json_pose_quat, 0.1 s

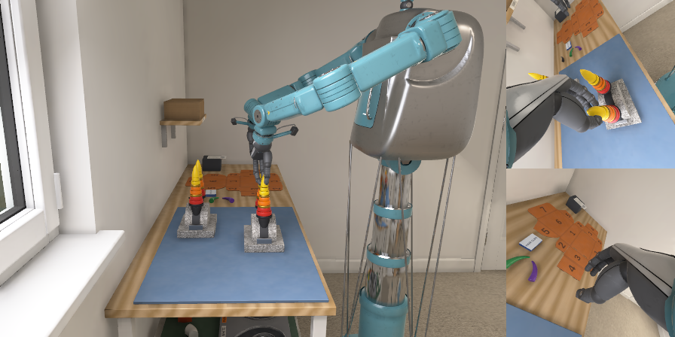R 471 -429 241, 0 0 -100, -10 -99 0, 40, tips 15 19 125, 24 74 126, 6 74 126. L 444 45 239, -9 25 -96, -34 90 27, 18, tips 15 -29 124, 24 -62 126, 7 -62 125. Base. Camera 513 1286 573, -3 -97 -23, -100 2 1
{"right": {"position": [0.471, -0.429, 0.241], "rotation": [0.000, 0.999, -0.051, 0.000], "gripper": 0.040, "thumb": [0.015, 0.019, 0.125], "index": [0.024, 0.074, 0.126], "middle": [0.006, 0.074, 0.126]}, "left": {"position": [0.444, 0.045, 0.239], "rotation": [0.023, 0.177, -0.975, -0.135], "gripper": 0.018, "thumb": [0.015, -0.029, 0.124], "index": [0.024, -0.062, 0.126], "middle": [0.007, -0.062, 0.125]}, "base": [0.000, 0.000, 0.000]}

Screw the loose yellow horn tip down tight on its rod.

{"left": {"position": [0.443, 0.046, 0.238], "rotation": [-0.008, -0.068, -0.988, -0.141], "gripper": 0.003, "thumb": [0.017, -0.044, 0.120], "index": [0.023, -0.054, 0.124], "middle": [0.006, -0.055, 0.122]}}
